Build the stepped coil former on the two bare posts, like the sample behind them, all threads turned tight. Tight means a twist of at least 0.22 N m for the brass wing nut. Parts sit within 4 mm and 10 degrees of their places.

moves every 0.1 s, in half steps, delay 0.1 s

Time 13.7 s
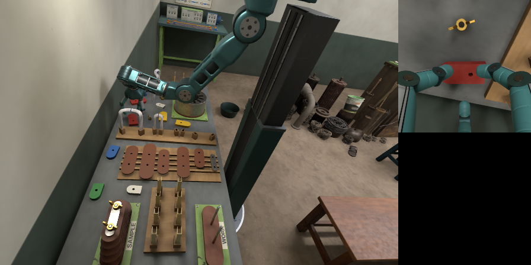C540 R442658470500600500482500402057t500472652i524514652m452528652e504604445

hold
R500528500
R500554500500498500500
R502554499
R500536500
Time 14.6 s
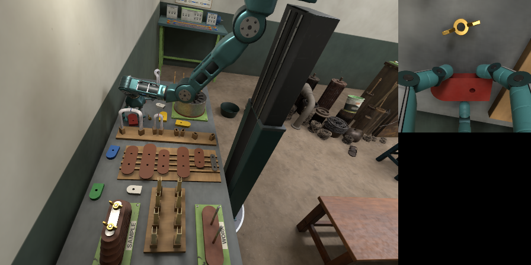C540 R442670470500600500483500402057t500472652i524514652m452528652e504604445

R500500500
hold
Rm508496500
hold
Rm508496500
Rm507496500
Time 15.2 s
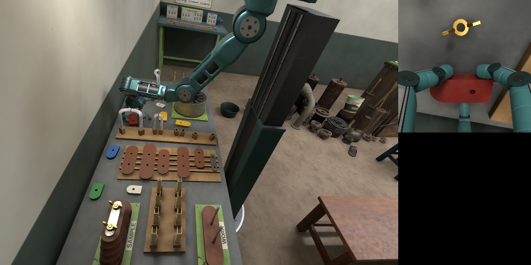C540 R442670470500600500483500402052t500472652i524514652m458524652e504604445

Rm506496500
Rm507496499
Rt500501500
hold
Ri498499501m506497500
Rt500502500
Ri497498501
hold
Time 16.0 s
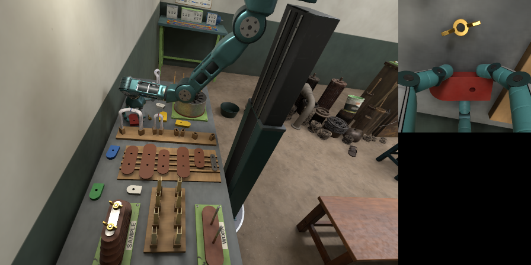C540 R442670470500600500483500402050t500473653i524514654m461523653e504604445

hold
R497474497500496500500
R491444495499492503500
R484412487495484504500
R482392481493476505500
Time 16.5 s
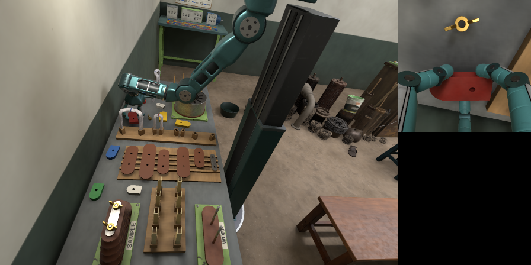C540 R441662469499600499487499401050t500473653i523514654m460523653e505604445

R480382478494472507500
R482384477494470507500
R486384471496466506500
R495384465497462508500
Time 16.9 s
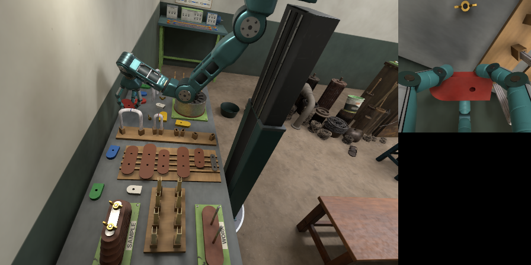C540 R437637464495600494508494400050t500473653i523514654m460523653e502603444

R508392454500456511500
R521402440503450514500
R539422424506444515500
R552442413508440516500
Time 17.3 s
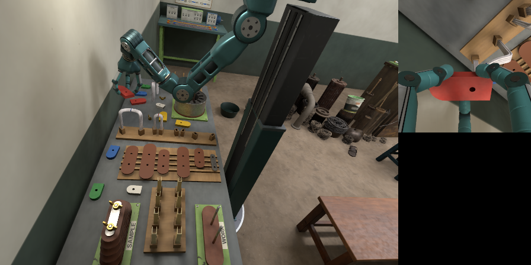C540 R439615453488599493542498409050t500473653i523514654m460523653e503603440

R564466406510440513500
R569484404511444511500
R573496402509446507500
R573504402508448503500
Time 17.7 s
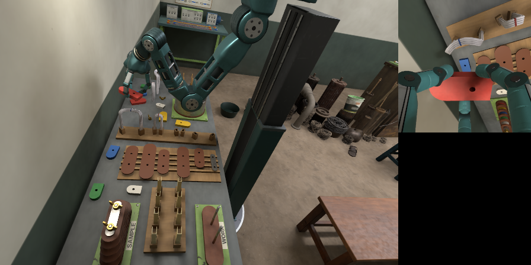C540 R453608433481598494575510435050t500473653i523514654m460523653e515609432

R571510403506452500500
R571514403507454497500
R571518403507454497500
R571522401507456495500
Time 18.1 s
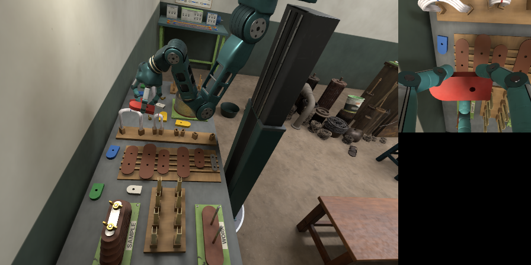C540 R469610413483598494593514467050t500473653i523514654m460523653e527612427

R571520403506456493500
R574520404506456493500
R574520404504458494500
R574520404504458494500
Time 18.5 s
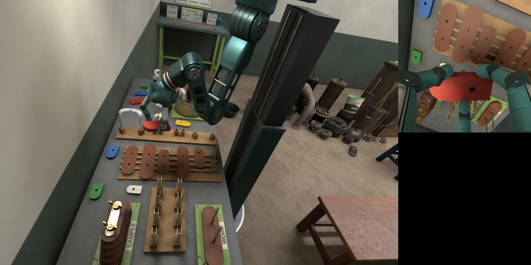C540 R484614392488599495599512499050t500473653i523514654m460523653e534613423

R574520404504458494500
R574520404502460495500
R575520402502460495500
R573520402504460494500
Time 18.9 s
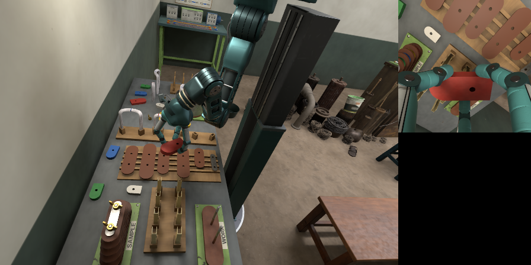C540 R501618372492600496595508530050t500473653i523514654m460523653e539613418

R573520402502460495500
R573522402502460495500
R573524402503460497500
R573524402503460497500
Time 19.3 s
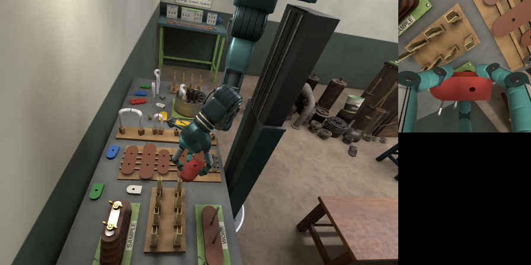C540 R517622352496600498582504557050t500473653i523514654m460523653e543610410

R573524402501460497500
R573524402501460497500
R574526404501462497500
R571526407501462497500
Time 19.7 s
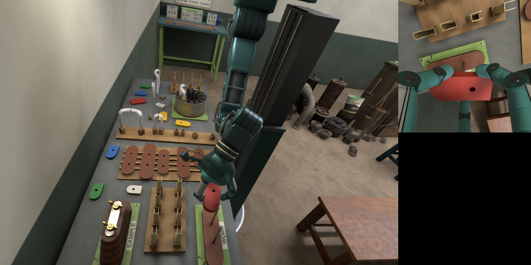C540 R533627332498600500562502579050t500473653i523514654m460523653e547606399

R557522426501470497500
R538516449499480496500
R519510473499490496500
R505504491497496499500
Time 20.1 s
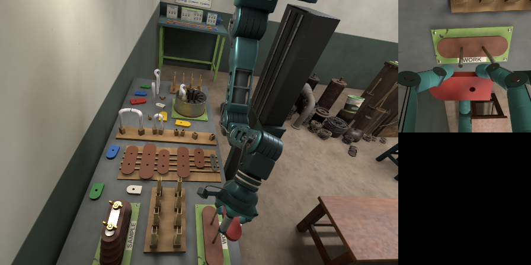C540 R543631318499600500545500589050t500473653i523514654m460523653e550602393

hold
hold
R492502497
R484504493
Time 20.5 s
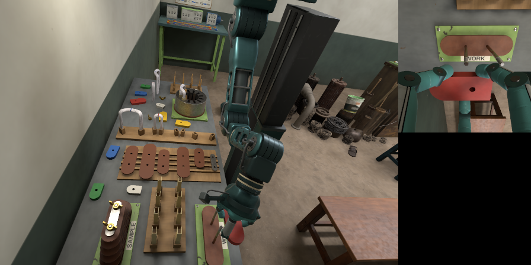C540 R543631318499600499544501590050t500473653i523514654m460523653e549602393

R477504490502500499500
R470506488
R473504491
R483502494
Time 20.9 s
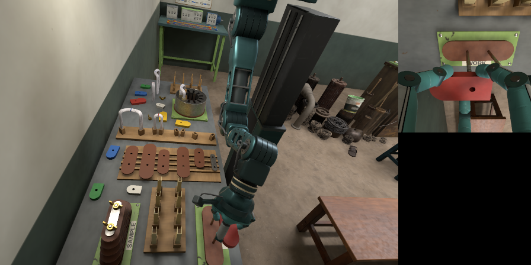C540 R538633315500600500544500590050t500473653i523514654m460523653e547601391

R492502497
R497500499
hold
hold
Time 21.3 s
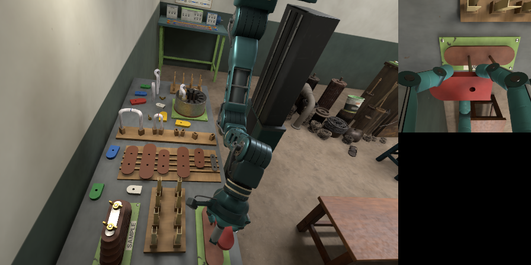C540 R537633315500600500544500590050t500473653i523514654m460523653e547601391

R501504502
R501510502501500502500
R501512502
R500512500
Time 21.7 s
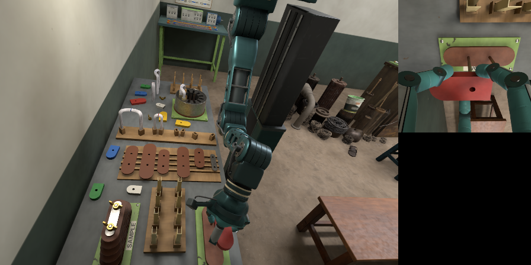C540 R537635315499600501544500590050t500473653i523514654m460523653e547601392

R500512500
R500510500
hold
hold
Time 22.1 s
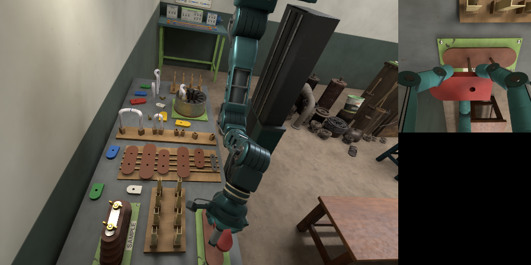C540 R537637315499600501544500590050t500473653i523514654m460523653e547602392

hold
R500508500
R500518500
R500522500
R500518500
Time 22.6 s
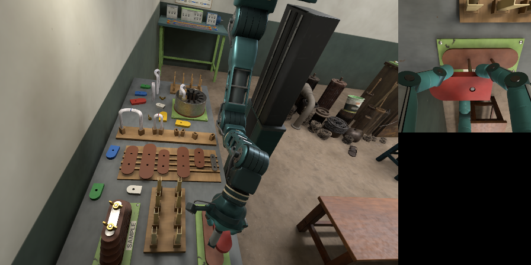C540 R537640315499600501544500590050t500473653i523514654m460523653e547602393

R501514502
R501510502
R500506500
hold
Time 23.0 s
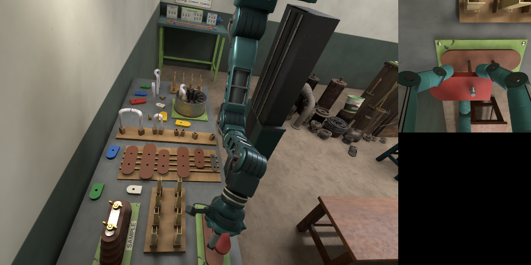C540 R537642315499600501544500590050t500473653i523514654m460523653e547603394

hold
hold
R500512500
R500528500
R500546500
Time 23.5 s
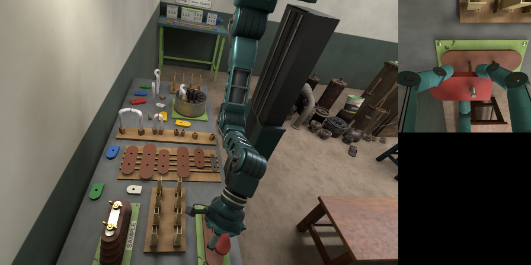C540 R537644315499600501544500590050t500473653i523514654m460523653e547603394

R500556500
R500560500
R500558500
R500548500
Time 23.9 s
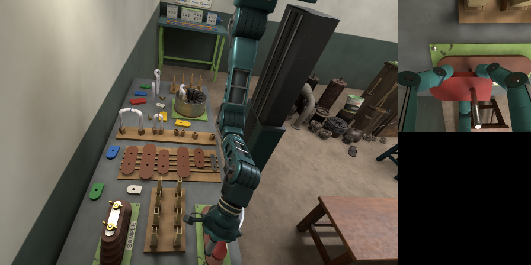C540 R537656315499600501544500590050t500473653i523514654m460523653e547604396

R500536500
R500520500
hold
hold
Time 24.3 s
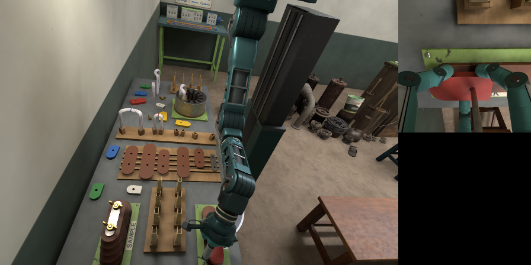C540 R537662315499600501544500590050t500473653i523514654m460523653e547604396

hold
Rt500494499i505503500m492504500
Rt500496498m491505500
Rt500496498m491505500
Rt500495500i503502499m497502499
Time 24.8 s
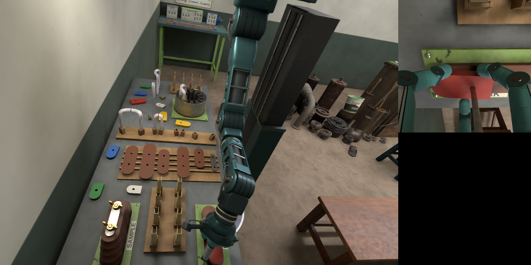C540 R537662315499600501544500590060t500469651i527516654m454527653e547604396

Rt500497501i501500499m501499499
Ri500500499
Rt500501501i500500499m502499500
hold
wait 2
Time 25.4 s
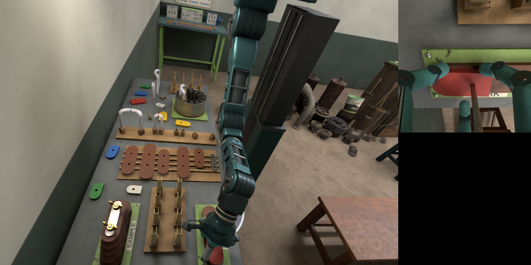C540 R537662315499600501544500590062t500466653i528516653m454526653e547604396

R501472502t500493500i507504500m510494500
R500440500t500492500i508504500m509495500
R500410500
R497390503m503498500
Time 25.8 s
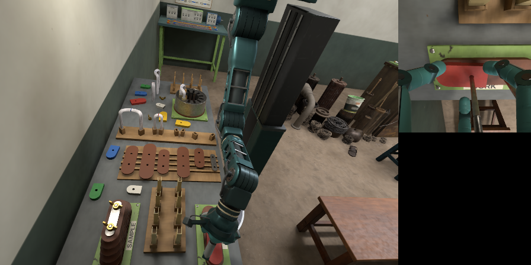C540 R537651315499600500544500590066t500459653i535520653m462522653e547604396

R488388520500508500500
R476398537499516498500
R460418561499524498500
R447430579498532501500
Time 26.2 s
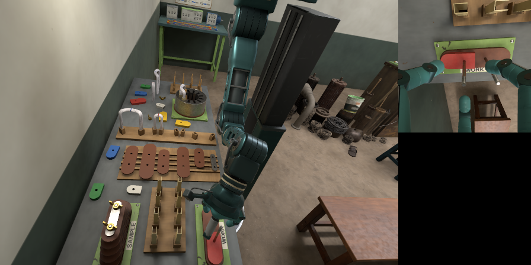C540 R532629322499600499553501585066t500459653i536521653m464521653e545604396

R439442591498536501500
R436452594498536501500
R435462597499536503500
R434470599499538503500
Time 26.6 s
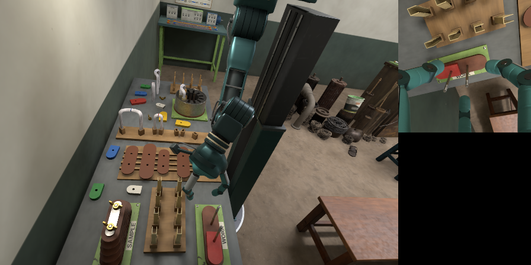C540 R519618341498600496573504568066t500459653i536521653m464521653e541607403

R431480603499538503500
R431488603499536503500
R431492603500534504500
R432496604501534504500
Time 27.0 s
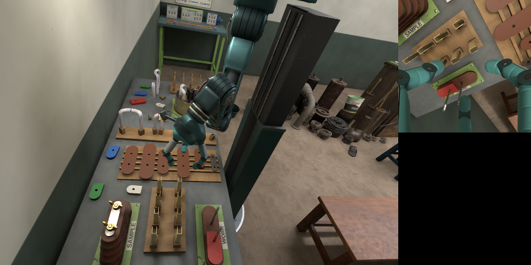C540 R504615363495600494588507547066t500459653i536521653m464521653e537611412

R432502606501534502500
R434506606501534502500
R435506607502536499500
R437506607504534499500
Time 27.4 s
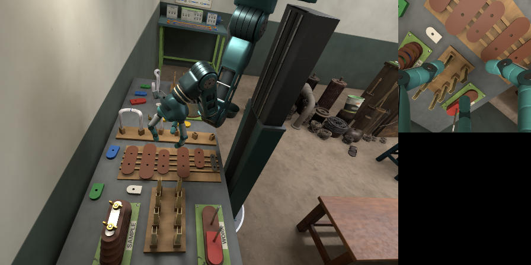C540 R490615385494600495597507523066t500459653i536521653m464521653e534613422

R439508608504534499500
R442510609504534499500
R445512610503534497500
R445512612503534497500
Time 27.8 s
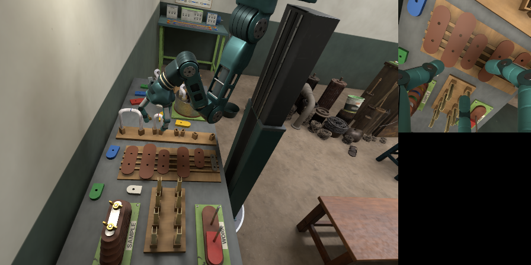C540 R478617408496600498600504499066t500459653i536521653m464521653e531614429

R448514613501534497500
R450514612501534497500
R450518612501534497500
R450522612502532499500
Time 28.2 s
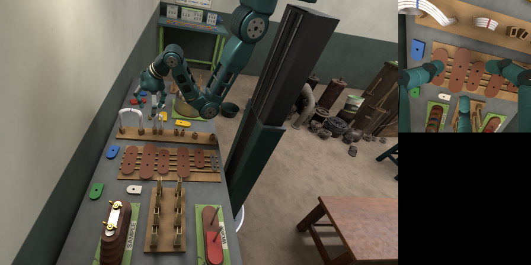C540 R467620432498600499597501474066t500459653i536521653m464521653e527613436

R454526611503532497500
R454530611503532497500
R454534611502532499500
R455538608502532499500
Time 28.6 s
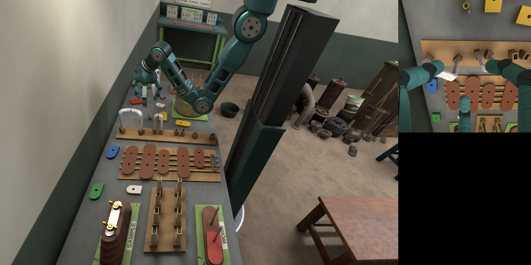C540 R457626456500600499588499453066t500459653i536521653m464521653e522612443

R454544606504532499500
R456550606504532499500
R457554603504530499500
R456558601504530499500
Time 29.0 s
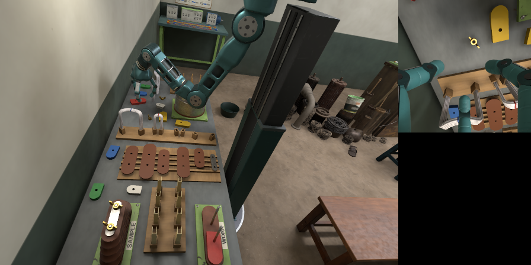C540 R448636478503600500575498434066t500459653i536521653m464521653e516609450

R456562601504530499500
R457562599504530500500
R458564596504530500500
R461564593504528500500
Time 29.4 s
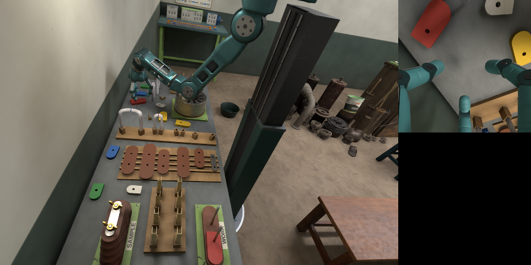C540 R439649499504600501558498419066t500459653i536521653m464521653e507603458

R469552575504522500500
R478536552504516500500
R487520527
hold
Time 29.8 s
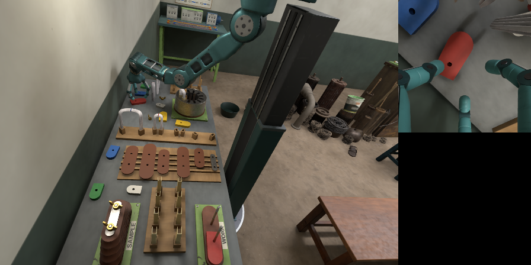C540 R434658511505600502548499412066t500459653i536521653m464521653e499596465

hold
hold
hold
Rt500490500i494497500m506497500
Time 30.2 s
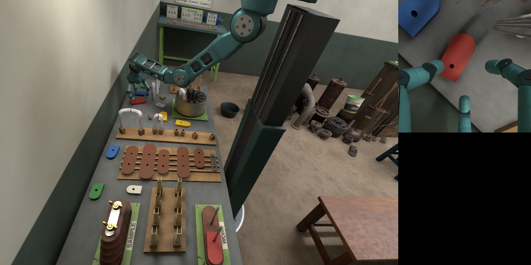C540 R434658511505600503548500412066t500459653i536521653m464521653e499596465

Rt500488500i495497500m505497500
Rt500489500i495497500m505497500
Rt500493500i495497500m505497500
Ri495497500m505497500
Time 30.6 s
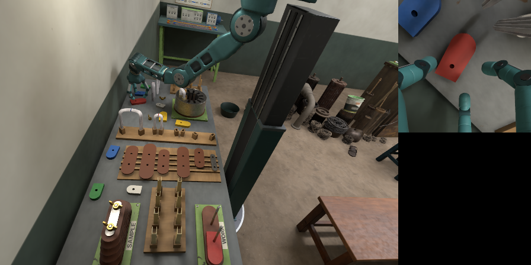C540 R434658511505600503548500412066t500446653i530517653m470517653e499596465

Ri495497500m505497500
Ri495497500m505497500
hold
hold
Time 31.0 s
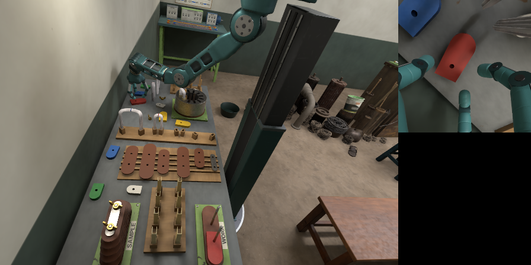C540 R434658511505600503548500412058t500444653i524514653m476514653e499596465

hold
hold
R502528499
R503556501
R503554501
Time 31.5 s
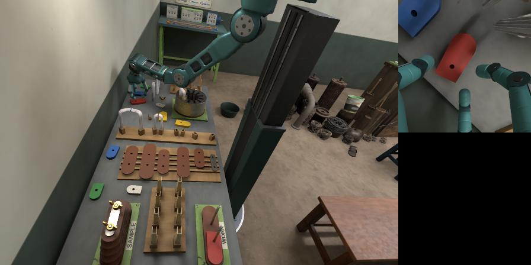C540 R435662511505600502548500412057t500444653i524514653m476514653e499596465

R500536500
R500524500
R499518498
hold
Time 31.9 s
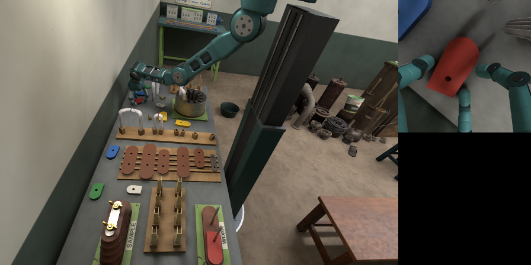C540 R435670511505600502548500412057t500444653i524514653m476514653e497595466

R500502500
hold
hold
Rt500510500m499500500
hold
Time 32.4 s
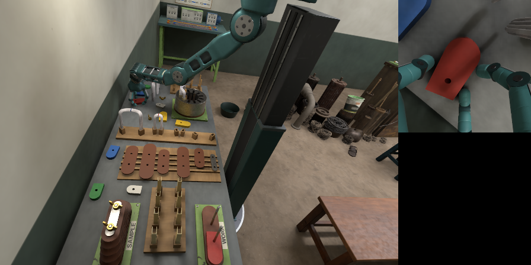C540 R435670511505600503548500412055t500446653i524514653m477514653e497595466

Rt500510500
Rt500508500m499501500
Rt500509499m499501499
Rt500509498
Ri500500499m500500499
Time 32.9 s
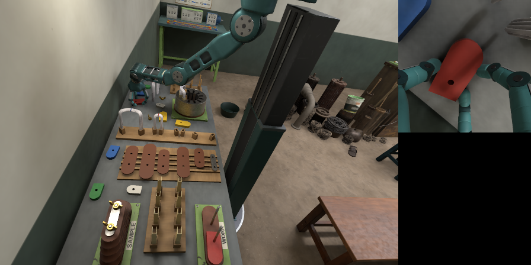C540 R435670511505600503548500412051t500456653i524514653m475514652e497595466

Rm502499500
hold
R500500500i498499499
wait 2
R499474498
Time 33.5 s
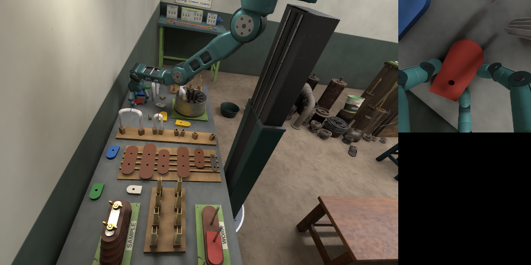C540 R435670511505600502548500412050t500456652i524514652m475514652e497595466

R500444496500498500500
R502414482500494500500
R504398466500492500500
R507398446498490501500
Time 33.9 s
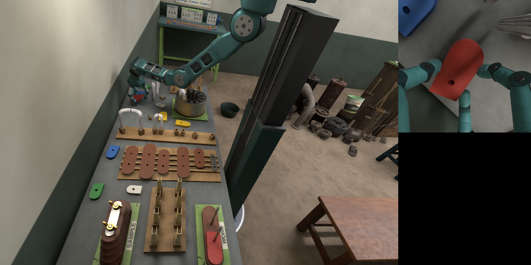C540 R435657508504600503550500414050t500456652i524514652m475514652e501599462

R507410426497486499500
R510428410497486499500
R509440398497484499500
R512452390497484499500
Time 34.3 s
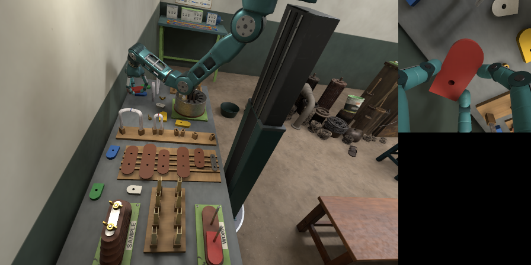C540 R437639492503600502558500419050t500456652i524514652m475514652e505603454

R513458387497484499500
R512464388498482501500
R511466386498482501500
R513466385497482499500
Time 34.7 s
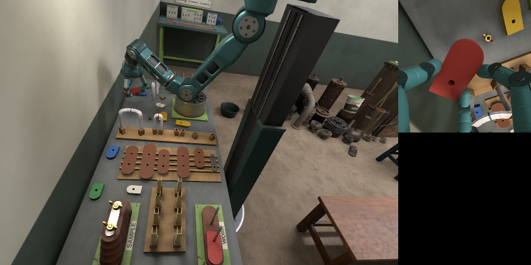C540 R440630468502600502568500427050t500456652i524514652m475514652e507606445

R511464386497482499500
R511464386497480499500
R511464386498480501500
R512466388498482501500
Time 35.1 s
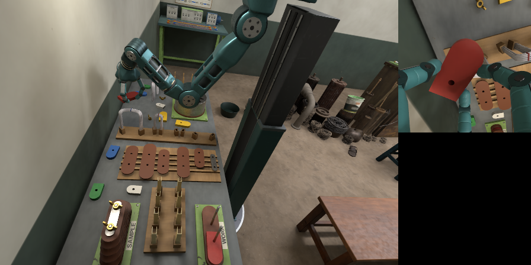C540 R442622444502600501578499438050t500456652i524514652m475514652e507605435

R512464388498482501500
R512464388497482499500
R511466386497482499500
R513468385498484501500
